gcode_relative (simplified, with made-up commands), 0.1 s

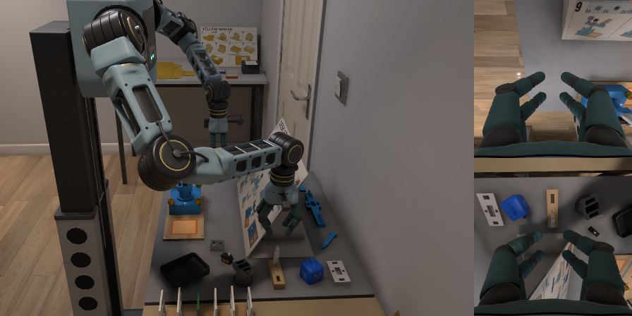R 439 -225 938, -1 3 -100, -100 1 1, 29, tips 19 -23 131, 19 23 131, -19 23 131, -19 -23 131. L 301 260 930, 0 -1 -100, 0 -100 1, 22, tips 18 19 131, 19 -19 131, -19 -19 131, -19 19 131. Base. Camera 258 -1142 1572, 7 90 -43, 100 -7 2

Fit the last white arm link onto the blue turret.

T1 G91 G1 X0.0 Y0.0 Z0.0 A-0.1 B0.0 C0.0 S28.7
T2 G91 G1 X0.0 Y0.3 Z-0.1 A0.0 B0.0 C0.0 S22.5
